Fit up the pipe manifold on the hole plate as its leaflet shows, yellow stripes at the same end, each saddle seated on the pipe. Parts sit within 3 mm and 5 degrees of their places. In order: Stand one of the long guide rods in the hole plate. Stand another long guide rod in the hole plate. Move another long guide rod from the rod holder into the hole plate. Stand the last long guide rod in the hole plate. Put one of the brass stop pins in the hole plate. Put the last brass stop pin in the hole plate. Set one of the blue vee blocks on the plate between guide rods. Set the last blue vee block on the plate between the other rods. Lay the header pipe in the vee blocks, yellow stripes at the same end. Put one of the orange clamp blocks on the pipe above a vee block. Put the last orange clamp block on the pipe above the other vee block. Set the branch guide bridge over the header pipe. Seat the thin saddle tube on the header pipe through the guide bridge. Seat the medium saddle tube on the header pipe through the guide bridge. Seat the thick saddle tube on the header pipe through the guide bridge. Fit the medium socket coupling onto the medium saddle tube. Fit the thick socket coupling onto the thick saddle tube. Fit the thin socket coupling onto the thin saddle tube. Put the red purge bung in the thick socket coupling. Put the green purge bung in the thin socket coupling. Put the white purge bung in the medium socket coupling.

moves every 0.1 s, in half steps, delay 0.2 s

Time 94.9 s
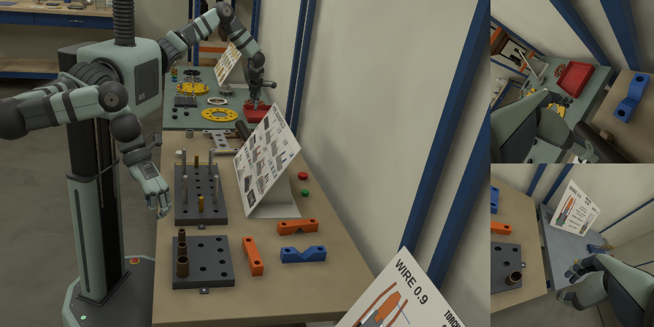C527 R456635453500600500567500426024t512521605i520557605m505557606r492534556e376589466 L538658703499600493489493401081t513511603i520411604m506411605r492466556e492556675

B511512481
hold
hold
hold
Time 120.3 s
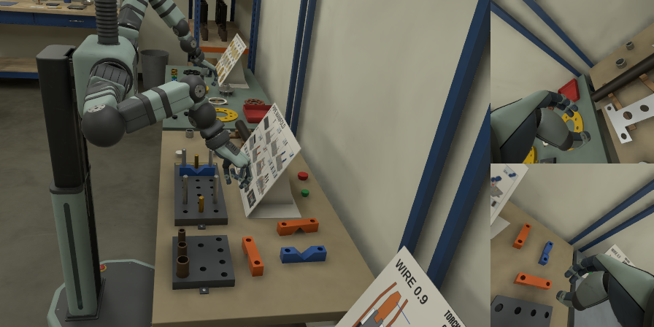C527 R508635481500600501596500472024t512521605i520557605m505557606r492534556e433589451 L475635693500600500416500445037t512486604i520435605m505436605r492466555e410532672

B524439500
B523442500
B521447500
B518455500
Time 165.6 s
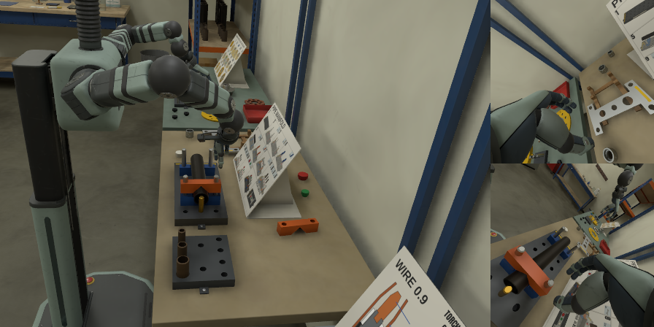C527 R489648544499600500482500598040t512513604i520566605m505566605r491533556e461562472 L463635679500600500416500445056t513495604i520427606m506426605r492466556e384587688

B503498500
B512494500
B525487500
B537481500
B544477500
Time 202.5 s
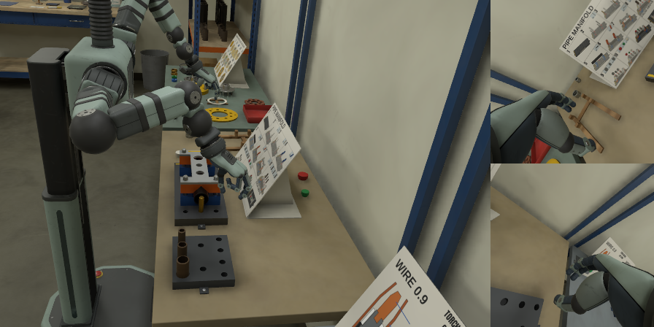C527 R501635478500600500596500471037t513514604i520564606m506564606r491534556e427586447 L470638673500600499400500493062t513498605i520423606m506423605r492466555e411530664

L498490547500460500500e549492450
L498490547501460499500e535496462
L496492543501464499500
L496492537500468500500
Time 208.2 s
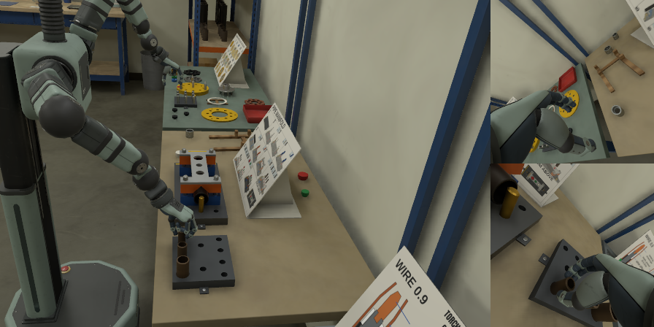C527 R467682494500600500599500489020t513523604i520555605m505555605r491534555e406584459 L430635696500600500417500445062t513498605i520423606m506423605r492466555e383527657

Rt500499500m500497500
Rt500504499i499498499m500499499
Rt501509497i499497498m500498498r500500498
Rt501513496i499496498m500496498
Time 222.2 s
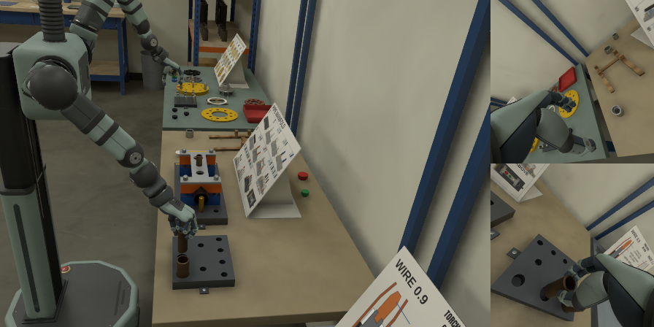C527 R470670484501600501598499481020t513522604i520556605m505554605r491535548e405568462 L431635695500600500417500445062t513498605i520423606m506423605r492466555e384527657

R506454612504538498500
R503456612503540497500
R503456612504542496500
R502454610504542496500
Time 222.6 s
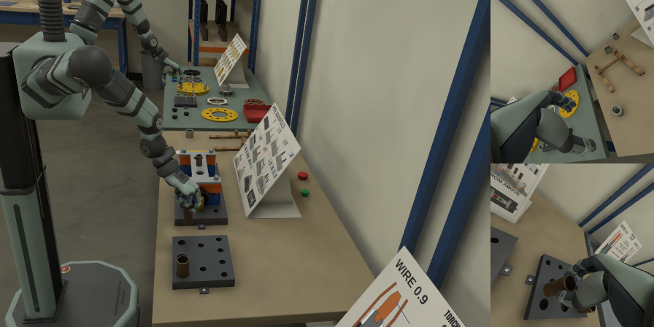C527 R470661505502600503590499456020t513522604i520556605m505554605r491535548e424558483 L431635696500600500417500445062t513498605i520423606m506423605r492466555e384527657

R500454609504542496500
R502454608504542496500
R502456608504542496500
R502458608504542496500e495484629
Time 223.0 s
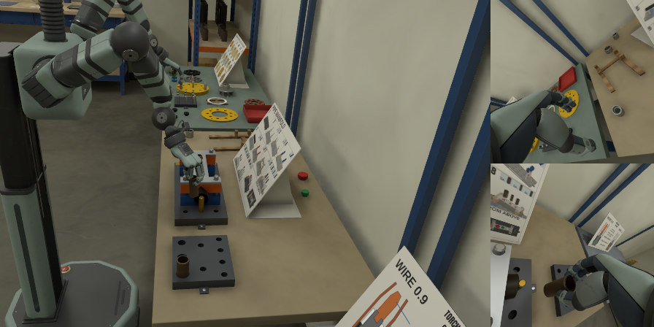C527 R471652528506600503573498432020t513522604i520556605m505554605r491535548e434551513 L430635696500600500417500445062t513498605i520423606m506423605r492466555e384527657

R503468606503540497500e484488635
R501482602503538497500t500512497i499494499r500501499e481502627
R499510581503530497500
R499532551501520499500
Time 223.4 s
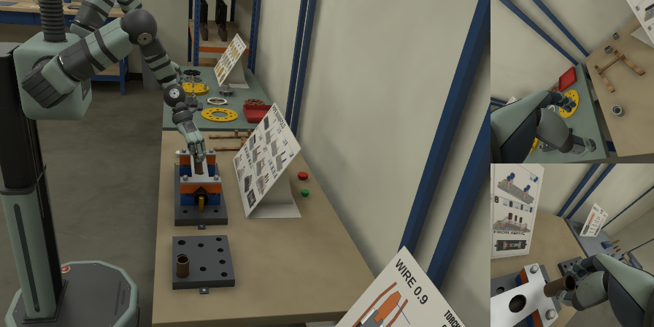C527 R472646553510599503547497412020t513522604i520556605m505554605r491536547e431549540 L430635696500600500417500445062t513498605i520423606m506423605r492466555e383527657

R501528520
hold
R498498496501500499500
R497496497
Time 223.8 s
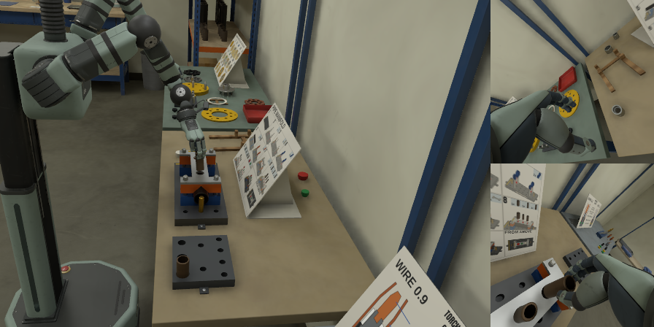C527 R472651558510599502542497409020t513522604i520556606m505554605r491536547e432555548 L431635696500600500417500445062t513498605i520423606m506423605r492466555e383527657

hold
hold
hold
hold
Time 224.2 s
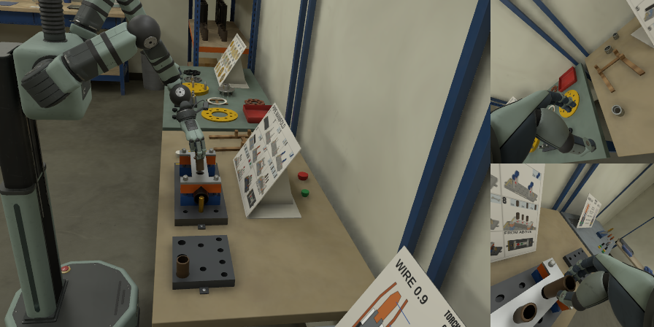C527 R472651558511599502542497409020t513522604i520556606m505554605r491536547e432554548 L430635696500600500417500445062t513498605i520423606m506423605r492466555e383527657

R498500493
R497500492
R498498493
hold
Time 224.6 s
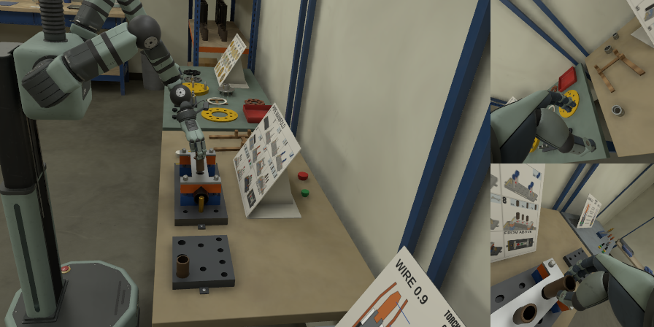C527 R472651557511599502542498409020t513522604i520556606m505554605r491536547e432555548 L431635696500600500417500445062t513498605i520423606m506423605r492466555e383527657

hold
hold
R497502497500500497500
R496506499501502496500
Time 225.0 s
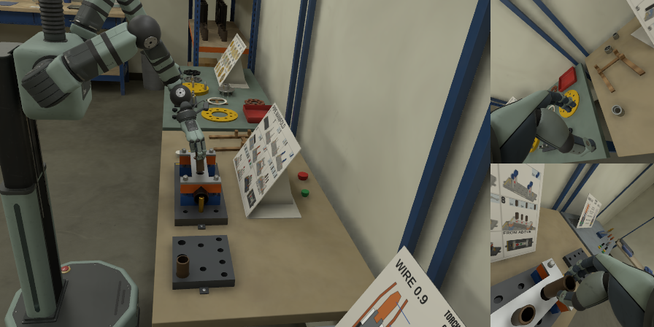C527 R472651557511599502542498409020t513522604i520556606m505554605r491536547e432554548 L431635696500600500417500445062t513498605i520423606m506423605r492466555e383527657

R496510499501502493500
R494510497
R491508498
R491508498
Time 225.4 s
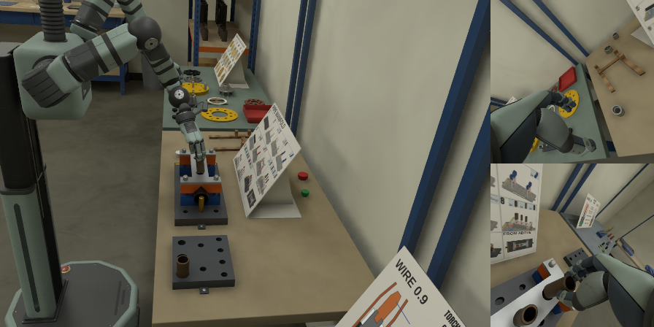C527 R472653557515599503541496409020t513522604i520556606m505554605r491536547e433556549 L430635696500600500417500445062t513498605i520423606m506423605r492466555e383527657

R497508497502500504500
R503508497500500508500
R507506498499500510500
R507506498498500511500
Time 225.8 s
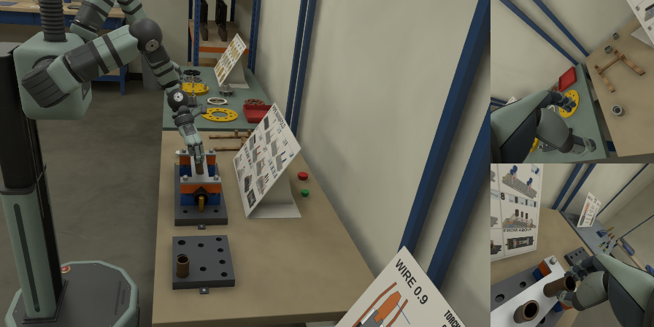C527 R472655557511599503541498409020t513522604i520556606m505554605r491536547e433557548 L430635696500600500417500445062t513498605i520423606m506423605r492466555e383527657

R507508498499500510500
R504508498499500507500
R501508499
R499510499
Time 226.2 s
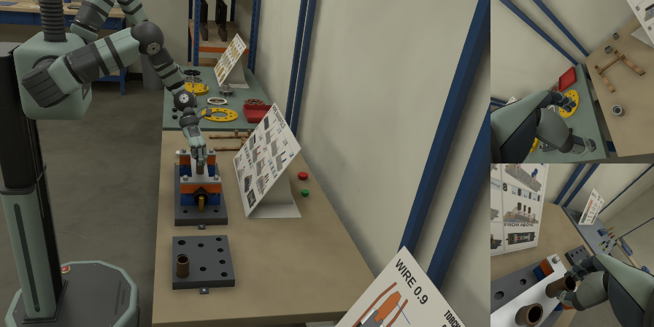C527 R473657557505600502541499409020t513522604i520556606m505554605r491536547e434559549 L431635696500600500417500445062t513498605i520423606m506423605r492466555e383527657

R497512497501500501500
R498510496
R500510497
R500510497499500501500
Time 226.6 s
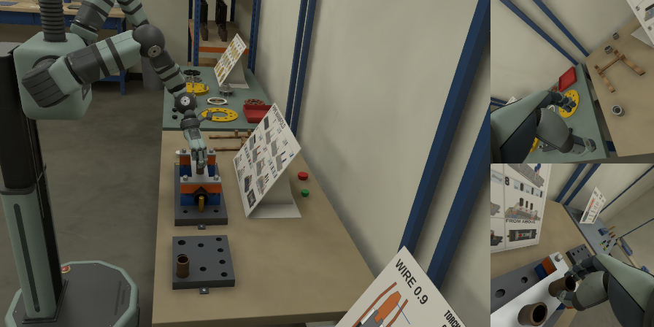C527 R473659557503600502541500409020t513522604i520556606m505554605r491536547e435561550 L430635696500600500417500445062t513498605i520423606m506423605r492466555e383527657

hold
R497502497
hold
hold
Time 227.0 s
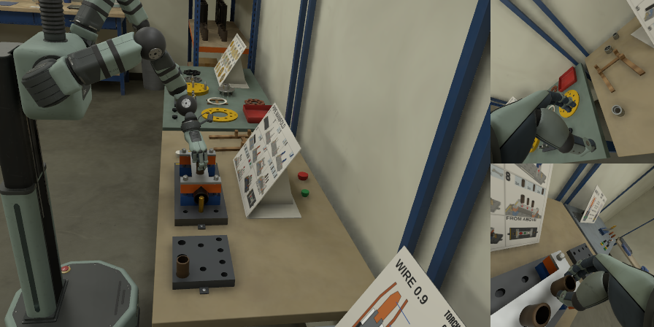C527 R473661557503600501541500409020t513522604i520556606m505554605r491536547e435562550 L430635696500600500417500445062t513498605i520423606m506423605r492466555e383527657

Rt500511497
Rt500505499i500497499m500497499
Rt500499500i500501500m500500501
Rm500501500
Ri500501500
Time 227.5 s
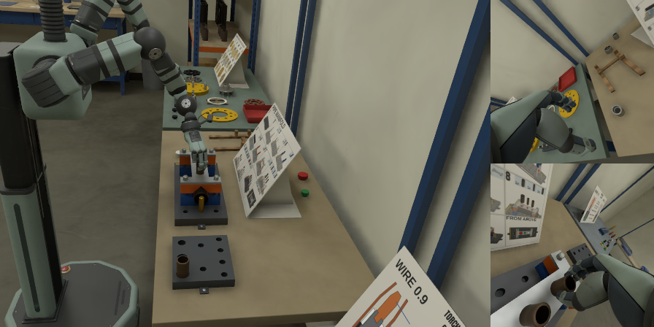C527 R473661557503600501541500409022t512521604i520556605m505554605r491536547e435562550 L430635696500600500417500445062t513498605i520423606m506423605r492466555e383527657

Rt500499500i500501500m500501499
Ri500502500m500502500
Rt500495500i500506500m500506500r500500501
Ri500505500m500507500r500499504
Rt500497500r500498505
Rm501502500r500498506
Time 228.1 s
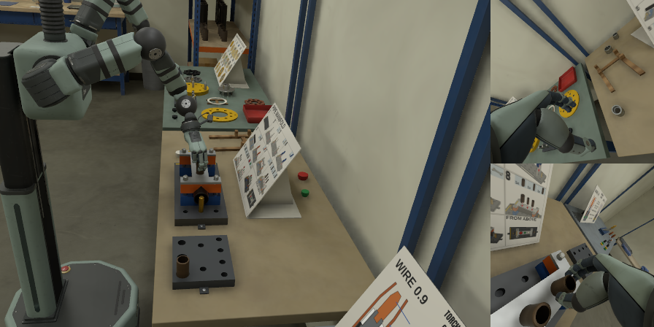C527 R473661557503600501541500409030t512517604i520561606m505559605r491536547e435563550 L430635696500600500417500445062t513498605i520423606m506423605r492466555e383527657

R499482499
R500454497t500501500r500499503
R498436482500496500500t500497500i500503500m500504500
R495434458500490500500t500495500i500505500m500506500
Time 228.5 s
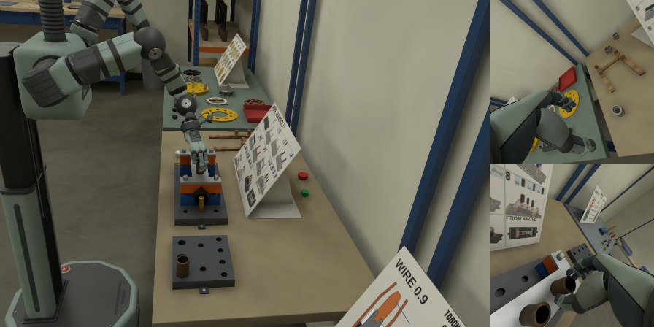C527 R473658557503600501541500409034t512515604i520563606m505562605r491534554e434560550 L431635696500600500417500445062t513498605i520423606m506423605r492466555e383527657

R496452428500484500500
R496478404500480500500
R496502393499476501500
R497514391499476501500
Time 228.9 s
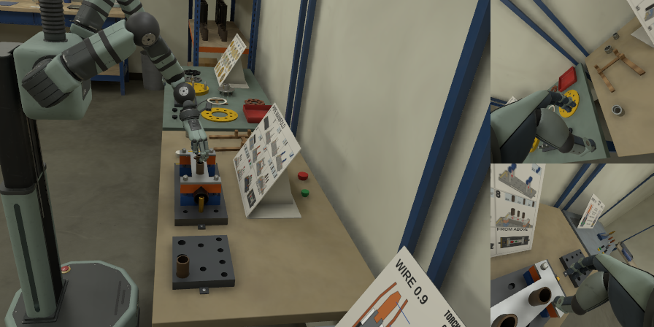C527 R473647544503600501550500414044t512511604i520567606m506568605r491533555e432549537 L430635696500600500417500445062t513498605i520423606m506423605r492466555e383527657

R496518393500476500500
R496520393500476500500
R496520393499476501500e490508396
R494520391499476501500
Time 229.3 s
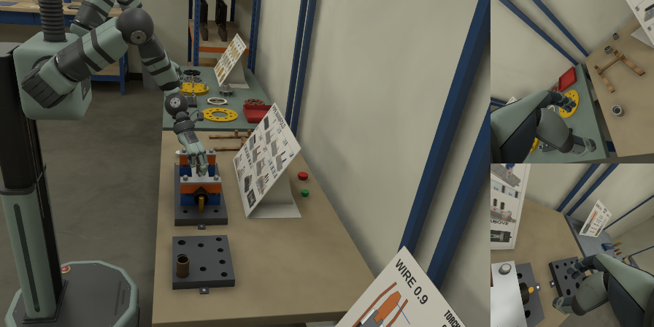C527 R473650525502600502563500423044t512511604i520567606m506568605r491533555e431546518 L431635696500600500417500445062t513498605i520423606m506423605r492466555e383527657

R495520390499476501500
R495522390499476499500
R496522393499476499500
R493520393497476500500
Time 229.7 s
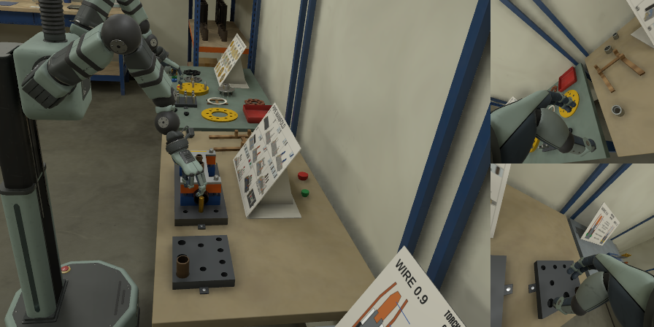C527 R473655503500600501576500435044t512511604i520567606m506568605r491533555e425549494 L430635696500600500417500445062t513498605i520423606m506423605r492466555e383527657

R494520394499474501500
R494524394499474501500e435538411
R493534398497476500500e447544427
R493544404497478500500e464550445
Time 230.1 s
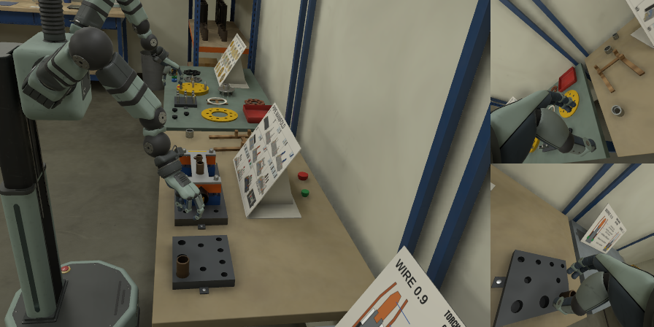C527 R472660481500600501586500449044t512511604i520567606m506568605r491533555e412555474 L430635696500600500417500445062t513498605i520423606m506423605r492466555e383527657

R495552425499482501500e484552464
R497554453499488501500e499550477
R498540479499494499500
R497518494
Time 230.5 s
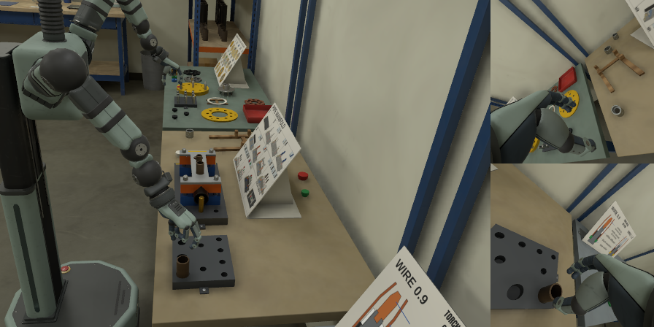C527 R472669463499600501592501462044t512511604i520567606m506568605r491533555e408565465 L430635695500600500417500445062t513498605i520423606m506423605r492466555e384527657

hold
R497496503500500500500
hold
hold
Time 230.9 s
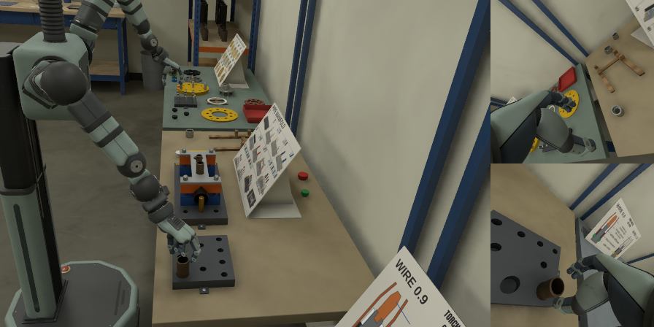C527 R472673462500600500593500463044t512511604i520567606m506568605r491533555e408567464 L430635696500600500417500445062t513498605i520423606m506423605r492466555e383527657

R497508503
R499520504
R499530504
R497532503t501502500i500499500
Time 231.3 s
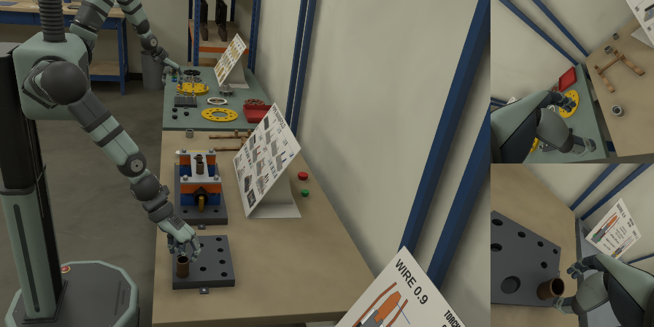C527 R472675462500600500593500463044t512511604i520567606m506568605r491533555e409569464 L431635696500600500417500445062t513498605i520423606m506423605r492466555e384527657

R496526502t501505500i500496500m500496500
R497516500t500506500i500495500m500495500
Rt500505500i500495500m500495500
Rt500504500i500494500m500495500
